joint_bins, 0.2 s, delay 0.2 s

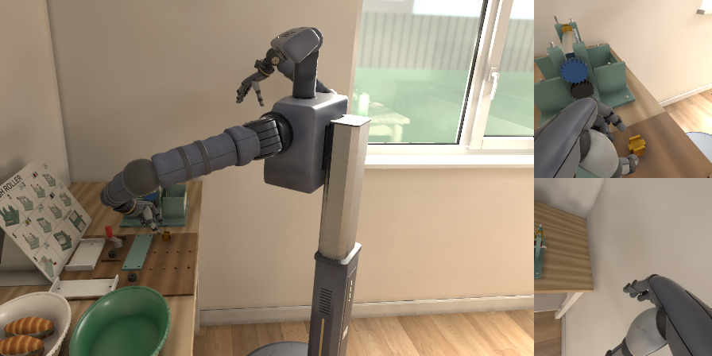R joints 81 73 -43 120 -99 98 -139, 456 -336 418, 0 0 -100, 100 0 0, 96, tips 15 -12 123, 21 106 124, 4 106 125, -13 107 122, -28 104 102. L joints 69 59 -99 84 138 -53 -51, 454 237 60, -44 -29 -85, -54 84 0, 23, tips 15 -21 124, 15 -74 125, 6 -43 74, -10 -40 66, -21 -39 59. Torso joints 815. Base. Camera -498 1188 731, 46 -82 -34, -86 -50 4

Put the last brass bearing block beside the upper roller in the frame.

128 128 128 128 128 128 128 255 128 128 128 128 128 128 128 128 128 128 128 128 128 128 128 127 127 129 125 131 125 127 61 128 128 128 128 128 128 128 128 128 128 128 128 128 128 128 128 128 128 128
